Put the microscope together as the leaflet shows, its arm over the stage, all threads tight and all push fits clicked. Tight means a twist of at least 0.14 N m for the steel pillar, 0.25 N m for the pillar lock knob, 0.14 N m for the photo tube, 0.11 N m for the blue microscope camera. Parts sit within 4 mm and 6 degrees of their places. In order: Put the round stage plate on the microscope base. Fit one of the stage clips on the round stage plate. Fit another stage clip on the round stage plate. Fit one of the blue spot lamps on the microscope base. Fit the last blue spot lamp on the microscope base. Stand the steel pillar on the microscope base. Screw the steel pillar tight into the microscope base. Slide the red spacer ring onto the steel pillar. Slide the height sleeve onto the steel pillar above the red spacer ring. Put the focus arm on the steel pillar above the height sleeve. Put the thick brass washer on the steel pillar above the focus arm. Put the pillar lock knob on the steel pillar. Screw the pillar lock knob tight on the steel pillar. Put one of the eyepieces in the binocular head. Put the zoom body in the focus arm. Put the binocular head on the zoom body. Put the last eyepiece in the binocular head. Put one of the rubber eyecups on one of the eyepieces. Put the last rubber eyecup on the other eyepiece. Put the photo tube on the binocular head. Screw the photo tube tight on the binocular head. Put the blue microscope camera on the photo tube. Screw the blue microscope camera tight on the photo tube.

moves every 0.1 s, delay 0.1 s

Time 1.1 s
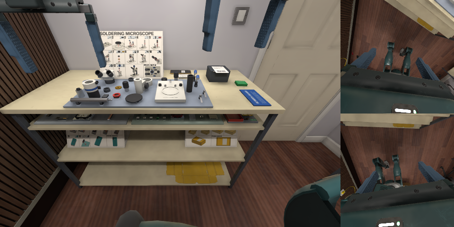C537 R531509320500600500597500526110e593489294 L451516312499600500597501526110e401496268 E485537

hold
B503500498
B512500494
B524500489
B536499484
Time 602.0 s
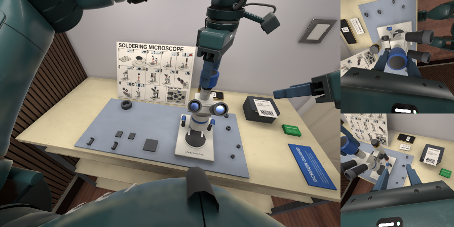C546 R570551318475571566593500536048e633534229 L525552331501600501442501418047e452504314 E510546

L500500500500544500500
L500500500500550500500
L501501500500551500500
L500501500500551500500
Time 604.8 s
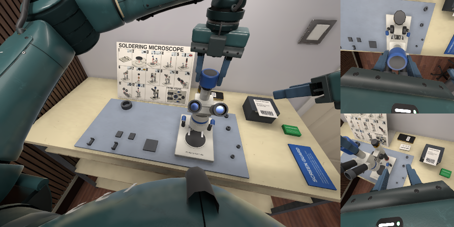C546 R570552318475571566593500536048e633534229 L525552331500600501594501466049e453515319 E510546

hold
L500500500
hold
hold
L500500500500491500500
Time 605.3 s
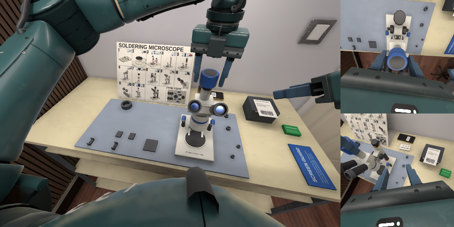C546 R570552318475571566593500536048e633534229 L525553331500600501594501466057e453515319 E510546

L500500500500481500500
L500500500500467500500
L500500500500455500500
L500499500500450499500
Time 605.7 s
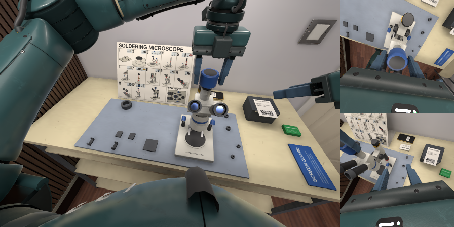C546 R570552318475571566593500536048e633534229 L525553330499600501600501502057e453514318 E510546

L500499500500449499500
L499499500500449500500e498490496
L500500501500449500500e499489495
L500500500500449500500
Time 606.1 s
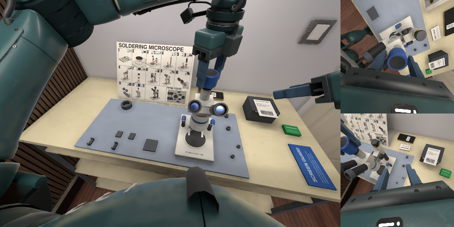C546 R570552318475571566593500536048e633534229 L525552330499600500571500571057e452511317 E510546

L500500500500449499500
L500500500500449499500
L500500501500449500500
L500500500500449500500
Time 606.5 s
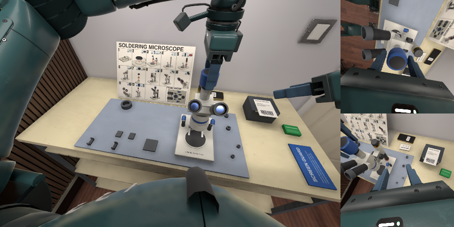C546 R570551318475571566593500536048e633534229 L525552330500600500502500600057e452507316 E510546

L500500499500449500500
L500500499500448500500e500488494
L500500500500450500500e500488493
L500500500500462499500
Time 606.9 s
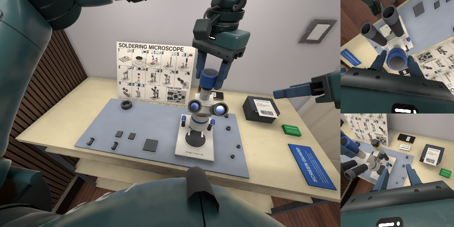C546 R570551318475571566593500536048e633534229 L525552330500600500432500573057e452503314 E510546

L500500500500475500500
L500499500500487500500
hold
L500500500
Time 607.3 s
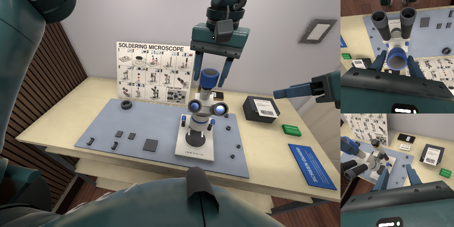C546 R570551318475571566593500536048e633534229 L525552330500600500412500547057e452500312 E510546

hold
L500500500500500500493
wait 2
L500500500500501500493
hold
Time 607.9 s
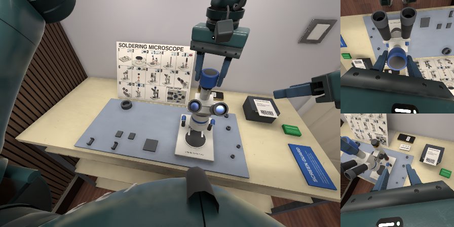C546 R570551318475571566593500536048e633534229 L525552330501600500412500547050e452500312 E510546

L500500500500500500493
hold
hold
L500500500500500500504
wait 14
L500500500500503500500
L500500500500510500500
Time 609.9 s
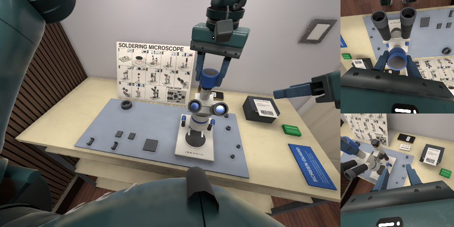C546 R570551318475571566593500536048e633534229 L525552330501600500412500547047e452500312 E510546

L500500500500514500500
L500501500500515500500
L500501500500515500500
L500500500500516500500
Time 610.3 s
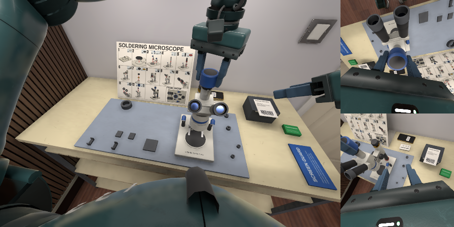C546 R570551318475571566593500536048e633534229 L525552330500600500422500562047e452502313 E510546

L500500500500516500500
L500500500500515500500
L500500500500515500500
L500500500500515500500
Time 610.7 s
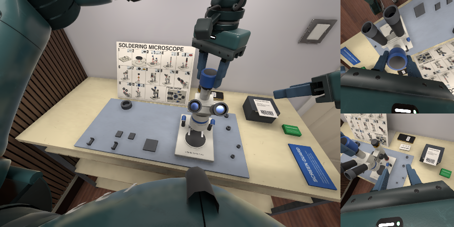C546 R570551318475571566593500536048e633534229 L525552330500600500438500579047e452503314 E510546

L500500500500515500500
L500500500500516500500
L500500500500516500500
L500500500500515500500
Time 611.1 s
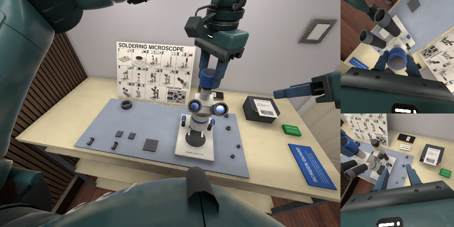C546 R570551318475571566593500536048e633534229 L525552330500600500459500591047e452505314 E510546

L500500500500515500500
L500500500500515500500
L500500500500515500500
L500500500500515500500
